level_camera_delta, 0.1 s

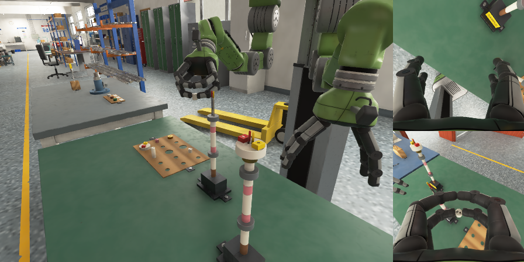R -16 144 556, -24 55 -80, -96 0 28, 0, tips 18 -8 130, 18 5 130, -18 13 131, -18 -13 130. L 241 248 367, -13 99 -7, -96 -10 27, 126, tips 18 74 147, 18 -74 147, -18 -74 147, -18 74 147. Base. Camera 404, -2 41 91, 100 4 0

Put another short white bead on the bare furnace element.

R510462482500518500500t500501499i500496498m500496498r500504498 L500500500 B500500500
